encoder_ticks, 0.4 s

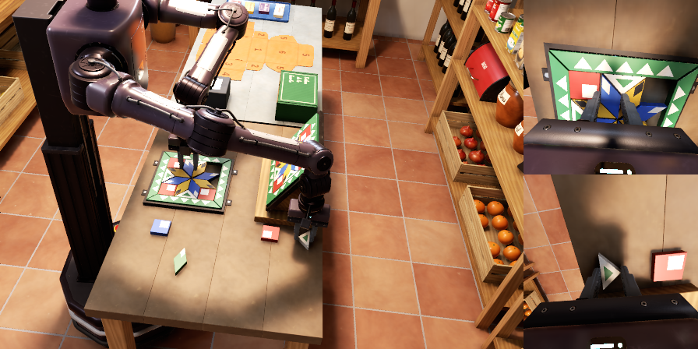R joints 84 24 -116 46 -65 15 35, 618 -282 22, 0 0 -100, -99 15 0, 33. L joints 85 3 -115 115 -69 -15 106, 259 -18 32, 0 0 -100, 100 -8 0, 34. Torso joints 750. Base. Camera 421 -1185 1073, 5 74 -67, 100 0 7
3008,2323,729,2568,1306,2219,2445,33,3020,2085,743,3358,1261,1879,3249,34,750,0,0,2048

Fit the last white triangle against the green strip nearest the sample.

3013,2327,730,2575,1301,2219,2445,27,3025,2087,748,3364,1256,1883,3253,48,750,0,0,2048
